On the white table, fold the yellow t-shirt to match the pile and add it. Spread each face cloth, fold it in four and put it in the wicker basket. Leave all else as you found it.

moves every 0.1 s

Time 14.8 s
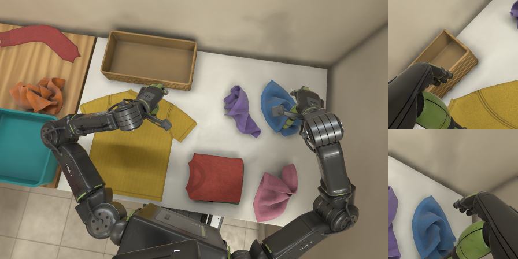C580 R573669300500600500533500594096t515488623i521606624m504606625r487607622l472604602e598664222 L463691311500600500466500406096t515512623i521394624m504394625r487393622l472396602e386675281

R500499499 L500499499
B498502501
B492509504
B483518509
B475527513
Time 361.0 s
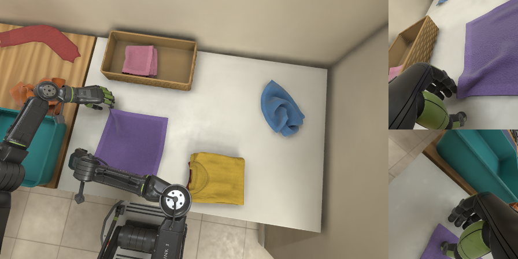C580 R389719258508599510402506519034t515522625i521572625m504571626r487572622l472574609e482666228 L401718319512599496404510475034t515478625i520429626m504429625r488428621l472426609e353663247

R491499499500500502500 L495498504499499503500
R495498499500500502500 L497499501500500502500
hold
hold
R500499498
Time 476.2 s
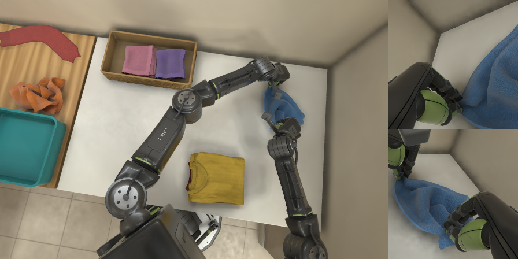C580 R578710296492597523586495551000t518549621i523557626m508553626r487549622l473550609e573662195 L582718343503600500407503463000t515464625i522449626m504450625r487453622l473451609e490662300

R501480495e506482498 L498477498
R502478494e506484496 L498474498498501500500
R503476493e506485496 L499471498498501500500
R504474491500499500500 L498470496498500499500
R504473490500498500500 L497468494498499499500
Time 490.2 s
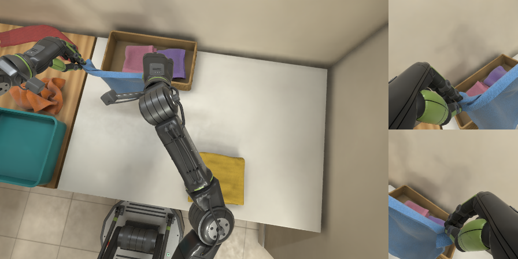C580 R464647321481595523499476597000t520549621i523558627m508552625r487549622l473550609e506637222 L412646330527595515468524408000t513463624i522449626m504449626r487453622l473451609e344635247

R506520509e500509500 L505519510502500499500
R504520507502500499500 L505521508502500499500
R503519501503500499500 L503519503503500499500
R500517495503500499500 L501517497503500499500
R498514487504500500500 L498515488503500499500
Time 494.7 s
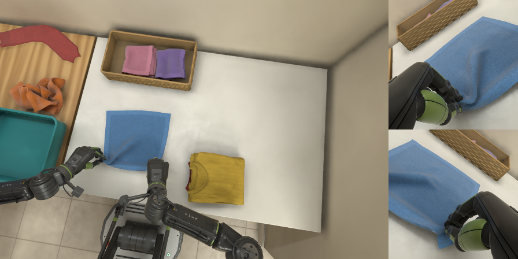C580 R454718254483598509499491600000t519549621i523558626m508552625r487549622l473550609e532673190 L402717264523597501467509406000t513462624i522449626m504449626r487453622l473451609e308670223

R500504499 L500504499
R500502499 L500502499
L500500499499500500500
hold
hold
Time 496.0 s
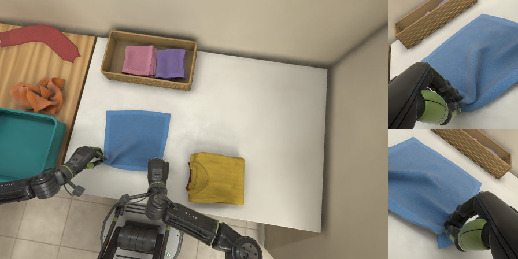C580 R454719254483598508499491600000t519548621i523558626m507551625r487549622l473551609e532673190 L402718264523597501467508406000t513462624i522449626m504449626r487453622l473451609e308670223

Rt496484502i498507498m498515500r500517501l498518501
R500499498499500499500t496473504i499513499m499521504r500519500l500517500
R500499498499500499500t497470504i500514500m499518503
R500499498499500499500t499484502i500508501m500509501r500507499l501508499
Rt500496500
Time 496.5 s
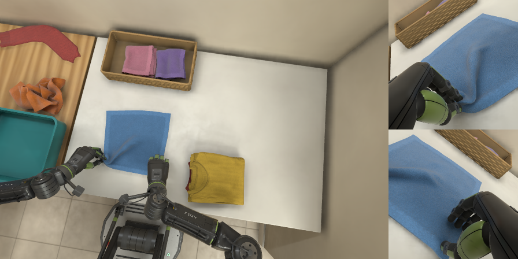C580 R454719254485599507499493600034t515521624i522572625m504570625r487570622l472570609e532673191 L402718264523597501467508406000t513462624i522449626m504449626r487453622l473451609e308670223

R500500498500500499500
R501500496499500498500
R501499493
R501499492499500499500
R502500492499501499500
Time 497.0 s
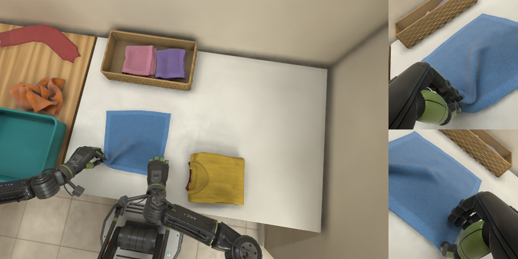C580 R455719251487599506499494600034t515522624i521572626m504571625r487572621l472573609e532673190 L402718264523597501467508406000t513462624i522449626m504449626r487453622l473451609e308670223

R503499492499501499500
R502499492499500499500
R502499492499500498500e503496499
R502500492499500498500
hold
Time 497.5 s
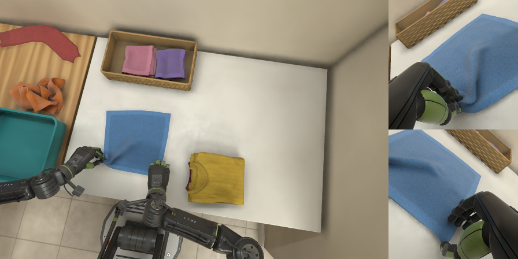C580 R456719248490599504499496600034t515522624i521572626m504571625r487572621l472573609e533672190 L402718264523597501467508406000t513462624i522449626m504449626r487453622l473451609e308670223

hold
R500499499
hold
R500498499
R500495499500500501500 L500499499500499501500
R501491498 L500499499500498501500
R501487498500500501500 L500498499500496501500
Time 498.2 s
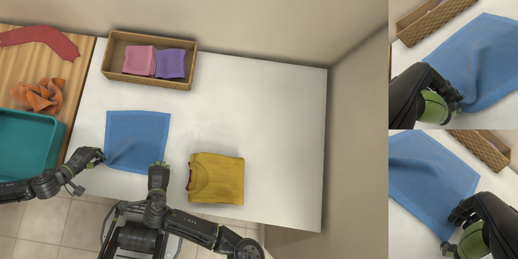C580 R457718247489599504499496600034t515522624i521572626m504571625r487572621l472573609e534671189 L402718264522598501468508406000t513462624i522449626m504449626r487453622l473451609e308670223

R501484498500500502500 L500498499499495501500
R502482498500500502500 L501498499498495502500
R502480499500500502500 L500498499498494503500
R503478503 L500498499498492503500i495531482m501508495
R505476508499500500500 L500498499498491503500
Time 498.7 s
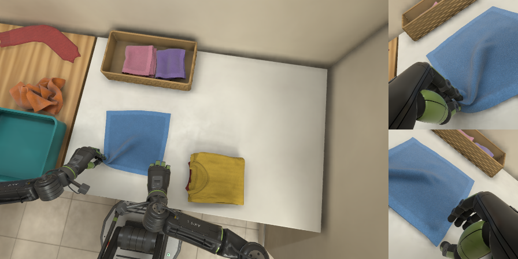C580 R457708247486599504499496600034t515522624i521572626m504571625r487572621l472573609e535667189 L402718264518598500479504402000t513460624i522449626m504456622r487453622l473451609e312671226

R507477515498500500500 L499498499498491503500
R507478521e499485509 L499499499498491503500
R508482525498500500500 L499499499498491503500
R508485527 L500499499498491503500
R506490527499500500500 L499499498497491502500
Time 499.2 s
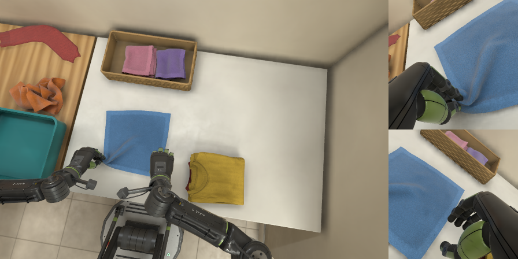C580 R462698259486599500499500600034t515522624i521572626m504571625r487572621l472573609e534661194 L401717263513599499496499400000t513460624i522449626m504456623r487453622l473451609e317673230

R505495526 L499499498497491502500t510453469
R504499526 L498499498498491502500
R504500527 L499499498498491502500e510500507
R503501528501501500500 L499499498498491502500
R502502528 L499499498498491502500
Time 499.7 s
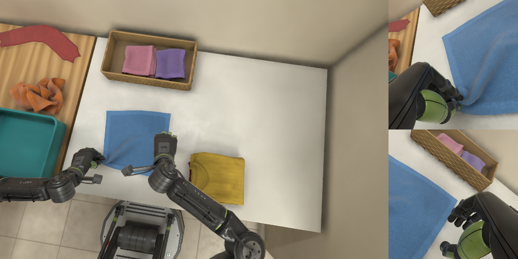C580 R464698274486599500499500600034t515522624i521572626m504571625r487572621l472573609e530661200 L401718262510599496513495401000t513459624i523448626m504456623r487453622l473451609e322674233

R502502528500501500500e489498514 L498499498498491502500
R502503528500502500500 L498499498498491502500
R502503527 L498499498498491502500
R502504526501501500500 L498499498498491502500
R501505525501501500500 L498499498498491502500
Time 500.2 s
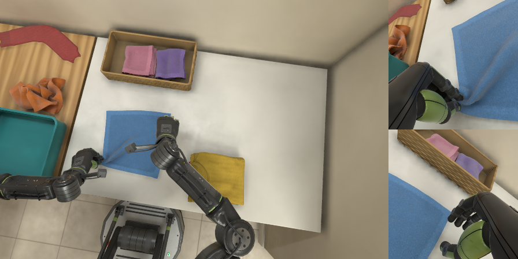C580 R465700289486599500501501600034t515522624i521572626m504571625r487572621l472573609e523661207 L400717262508600494530492405000t513459624i523448626m504455623r487453622l473451609e327676235

R501507524501502500500 L498499498498491501500m501509495
R500510523 L498499498498491501500
R500513521 L498499497498491501500e507496505
R500515518500501500500 L499499497498491501500e507492507
R500515516500502499500 L498499498498492501500
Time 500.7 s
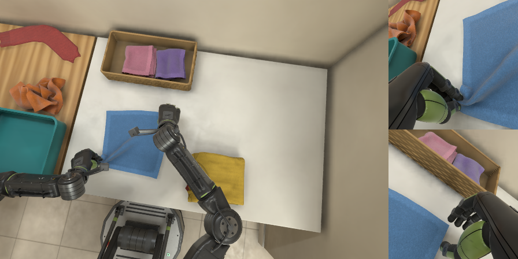C580 R465707302486599500503501600034t515522624i521572626m504571625r487572621l472573609e515663214 L399717261507599491545489412000t513459624i523448626m505455623r487453622l473451609e331675237

R499513513501502499500 L498499499498494501500e504494504
R499511510501501500500 L499499498499495501500
R499509507 L499499498499496501500e503493504
R500507505
L500498500500499500500e500494503
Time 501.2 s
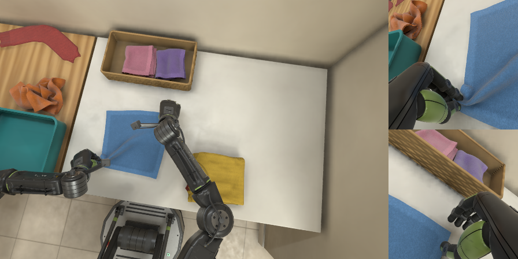C580 R465713307486599500505500600034t515522624i521572626m504571625r487572621l472573609e511666216 L398717260506599490553488416000t513459624i523448626m505455624r487453622l473451609e333672238

L500499499
R499498499
hold
hold
R500499499500501500500
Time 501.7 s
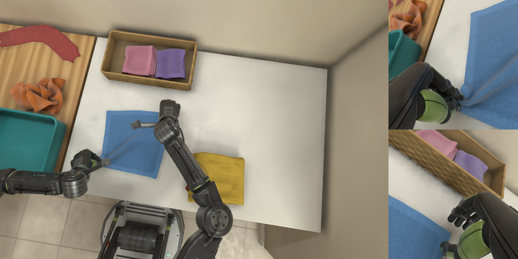C580 R464713308486599501505500600034t515522624i521572626m504571625r487572621l472573609e510666216 L398717260506599490553488416000t513459624i523448626m505455624r487453622l473451609e333671239

Lt509458473i495527485m500507495r500498500l499498500
L499499499501500500500t505478489i497510495m499493500r500491500l498492501e500495501
L499500499t502507499i499487500m500482501r499481501l498480501e500493502
L499500498501500501500t502520501i499482500m499477502r500480500l500481500e500492503
L499500498501500501500t503525502i499481499m499479503r501487499l501488499e501493503
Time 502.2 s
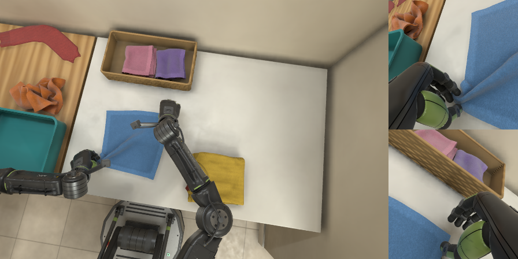C580 R464713308486599501506500600034t515522624i521572626m504571625r487572621l472573609e510666216 L398718260506599491553489416020t514469624i522432627m505437624r487433622l471432610e333669240

L499499499i498488497m498482501r501492499l501493499e501494502
L499500498501500501500t500505500i498494497m498487500l501496499e500492503
L499500498t500499500e501492503
L498500498t500497500i499502500m500495501e499493502
L496500497i500504500m501499501e497493501
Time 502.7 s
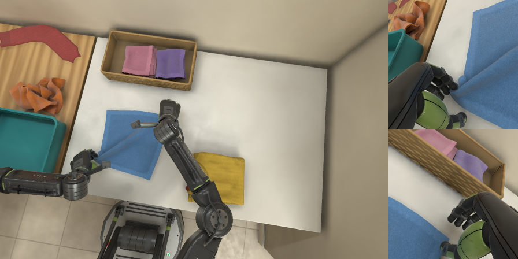C580 R464713308486599501506500600034t515522624i521572626m504571625r487572621l472573609e510666216 L397718260505600492553491416041t515478624i520423624m503422625r488428621l472427609e333665241

L495499496501501500500i500505500m501501501e494493500
L494499495i500505501m501502501e494492500
L494499495500501500500i500504501m501503501e493494499
L495500495i500503501m500504500e494496499
L495499495500501500500m500504500e494499498
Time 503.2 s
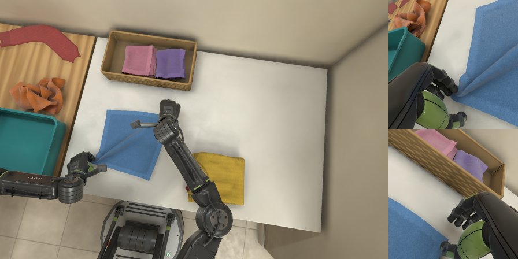C580 R464713308486599501506500600034t515522624i521572626m504571625r487572621l472573609e510666216 L394719258505600493552491415035t515478624i520429625m504426626r488428621l472427609e330662241

L494499495500501500500i501500500e494501497
L495499496500501500500e495499498
hold
hold
hold
L500495499500501500500
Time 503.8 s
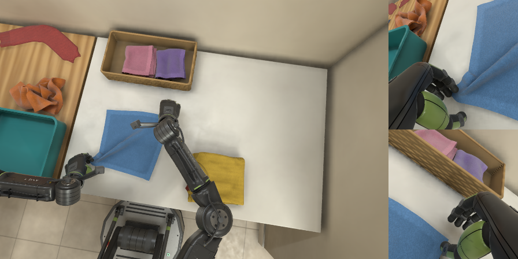C580 R464713308486599501506500600034t515522624i521572626m504571625r487572621l472573609e510666216 L393718257504600492551491414034t515478624i521429625m504428626r488428621l472427609e328662240

L500491499
L499487500500502500500
L499484500501503499500
L499482499501505499500
L499480500501506499500
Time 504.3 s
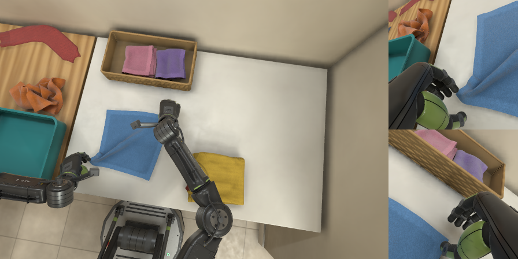C580 R464713308486599501506500600034t515522624i521572626m504571625r487572621l472573609e510666216 L392711257505600493545492411034t515478624i521429625m504428626r488428621l472427609e326658240

L500478505501509498500
L501477511501511498500
L503478517502513499500
L504480523503515498500
L504485525503515498500
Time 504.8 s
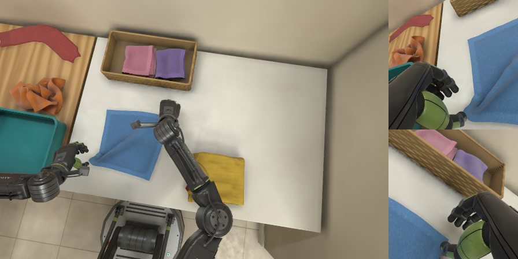C580 R464713308486599501506500600034t515522624i521572626m504571625r487572621l472573609e510666216 L394700266507600495523493403034t515478624i521429625m504428626r488428621l472427609e320652238

L503490525503513498500e490493495
L504495524502512498500e495495497
L504499524502511498500e495500497
L505501525503510497500e497502498
L506501526503509497500
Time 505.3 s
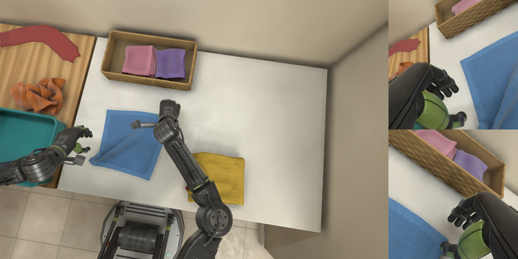C580 R464713308486599501506500600034t515522624i521572626m504571625r487572621l472573609e510666216 L396699280510599497502497400034t515478624i521429625m504428626r488428621l472427609e317650236

L507503526502509497500
L507503527502509497500
L507503527502508498500
L507503526502508498500
L507505524501507498500
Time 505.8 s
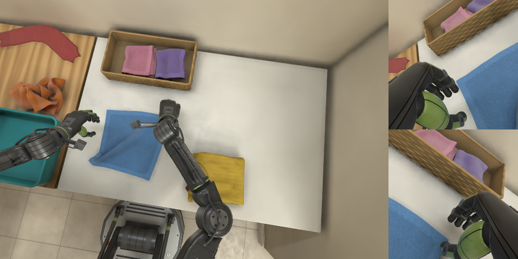C580 R464713308486599501506500600034t515522624i521572626m504571625r487572621l472573609e510666216 L400701295513599498486500401034t515478624i521429625m504428626r488428621l472427609e320652237

L506506523501506499500
L506509521501505500500e513501507
L506512520500505500500
L505514518500505500500
L505515516501504500500
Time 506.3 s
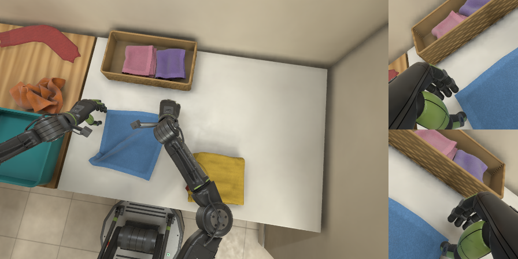C580 R464713308486599501506500600034t515522624i521572626m504571625r487572621l472573609e510666216 L403707305513599496477499403034t515478624i521429625m504428626r488428621l472427609e326654240

L504514513501502500500
L503511510500502500500
L502509507
L502506504
L501502502
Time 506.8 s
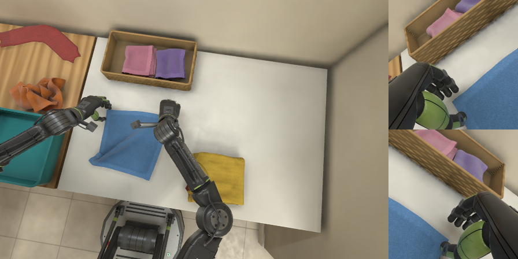C580 R464713308486599501506500600034t515522624i521572626m504571625r487572621l472573609e510666216 L404713311513599496474499403034t515478624i521429625m504428626r488428621l472427609e331657242

hold
hold
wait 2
L500500498
L501503498
L501507497
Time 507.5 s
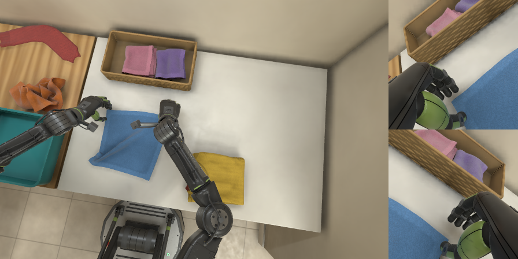C580 R464713308486599501506500600034t515522624i521572626m504571625r487572621l472573609e510666216 L405714311513599496474499403034t515478624i521429625m504428626r488428621l472427609e331658242

L501508496
L501509496
L500508496
L501508496
L500505498
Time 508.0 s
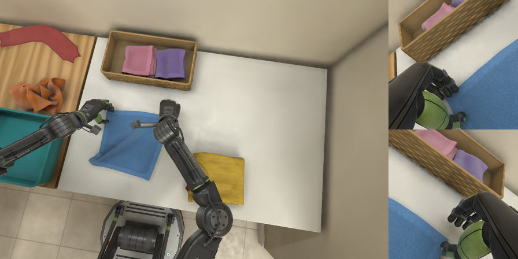C580 R464713308486599501506500600034t515522624i521572626m504571625r487572621l472573609e510666216 L405719309513599496474499403034t515478624i521429625m504428626r488428621l472427609e331660242

L500502499
L500500499
Lm500500499
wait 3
L500500499
L501500501m500501501
L501500504
